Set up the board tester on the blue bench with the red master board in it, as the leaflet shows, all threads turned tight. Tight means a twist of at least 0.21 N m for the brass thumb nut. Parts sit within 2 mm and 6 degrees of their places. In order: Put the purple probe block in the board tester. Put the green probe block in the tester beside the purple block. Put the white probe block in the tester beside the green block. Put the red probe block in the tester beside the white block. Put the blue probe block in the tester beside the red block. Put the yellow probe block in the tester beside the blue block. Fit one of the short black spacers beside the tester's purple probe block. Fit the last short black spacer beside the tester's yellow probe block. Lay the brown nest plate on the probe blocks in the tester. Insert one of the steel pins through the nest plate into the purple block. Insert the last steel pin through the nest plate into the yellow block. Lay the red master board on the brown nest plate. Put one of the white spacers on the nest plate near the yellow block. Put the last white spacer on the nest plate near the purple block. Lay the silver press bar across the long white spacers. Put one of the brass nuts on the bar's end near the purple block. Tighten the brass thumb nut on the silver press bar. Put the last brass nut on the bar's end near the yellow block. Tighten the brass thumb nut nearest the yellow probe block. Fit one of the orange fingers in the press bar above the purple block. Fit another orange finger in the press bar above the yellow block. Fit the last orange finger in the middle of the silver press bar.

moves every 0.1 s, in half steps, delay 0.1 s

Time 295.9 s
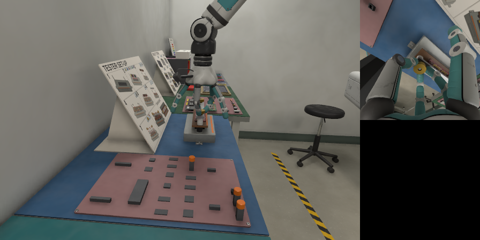C519 R519555435500600500543500590024t500480646i589471645m512515646r488517646l411471645e588423407

R503496500500606500500
R503496500502606501500t500510495r504491495
R503496500502606501500
R503496500500598500500
R503496500500562500500
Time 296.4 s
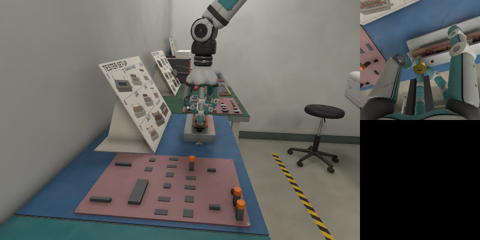C519 R519555435500600500599500513024t500480646i589471645m512516646r488517646l411471645e589423407

R503496500500524500500
hold
hold
R503496500500498500500t500508496m495496497r503493497
R503496500500496500500t500503499m498499499r501498499
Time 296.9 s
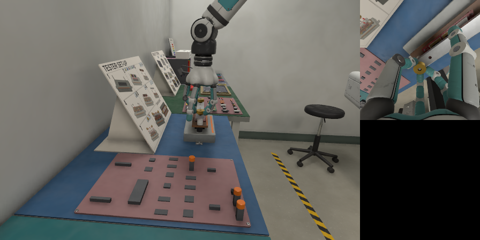C519 R519555435500600500599500485024t500480646i589471645m512516646r488517646l411471645e589423407

R503496500500494500500t500499500m500501500r500501500
R503496500500486500500
R503498500500452500500m501501500r499501500
R502498501500416500500t500500499
R502498501500398500500t500498500m502501500r498502500
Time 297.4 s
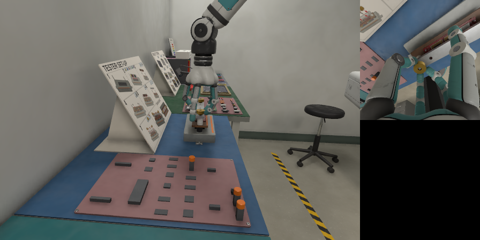C519 R519555435500600500599500512028t500478647i589471645m512518646r487518646l411471645e589423407

R502498501499396502500t500498500r499501500
R503500500499396502500t500498500i507498496m502502500r499501500l493498497
R503500500500396500500i513496492r499501500l487496492
R502498501500396500500t500499500i513496492m501502500l484495490
R502498501500396500500i513496491l485495489
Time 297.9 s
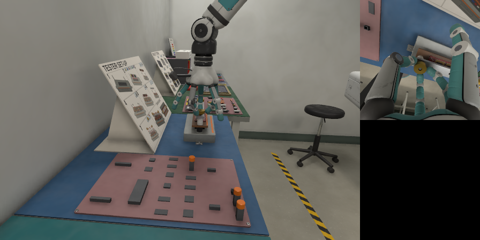C519 R519555435500600500546500589033t500476646i598469641m515519646r486520646l402469641e589423407

R503498503500396500500i511496492l489496492
R504498501500396500500i509497493l494498494
R503498500500396500500i505498495
R502498501500396500500l498499497
R502498501498396499500i502499498l498499498
